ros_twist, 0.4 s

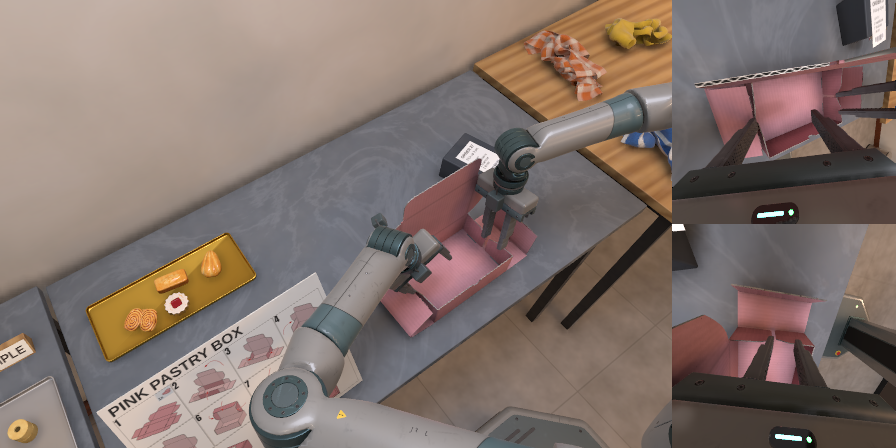R 557 -122 74, -17 7 -98, -99 -3 17, 37. L 570 75 95, 1 -49 -87, 1 -87 49, 100. Base. Camera 244 514 1057, 47 -30 -83, -56 -83 -2

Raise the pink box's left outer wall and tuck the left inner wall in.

right_twist: {linear: {x: 0.000, y: 0.001, z: 0.000}, angular: {x: 0.00, y: 0.00, z: 0.00}}
right_gripper: {position: 0.038}
left_twist: {linear: {x: -0.001, y: 0.025, z: -0.019}, angular: {x: 0.05, y: 0.00, z: 0.01}}
left_gripper: {position: 0.075}
cmd_vel: {linear: {x: 0.000, y: 0.000}, angular: {z: 0.000}}
